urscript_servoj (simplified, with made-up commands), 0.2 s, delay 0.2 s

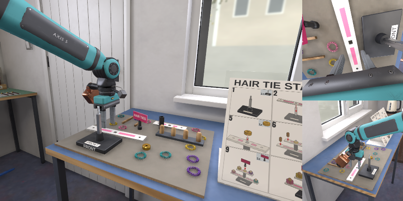R joints 14 3 112 0 64 -105, 636 -148 813, 0 0 -100, -100 -1 0, 50. Camera 124 -531 1059, 91 35 -23, 36 -93 3
servoj([0.2506, 0.0494, 1.9611, -0.0044, 1.1253, -1.8301])
rq_move(139)

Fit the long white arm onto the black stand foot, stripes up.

servoj([0.2486, 0.0535, 1.9778, -0.0034, 1.1041, -1.8274])
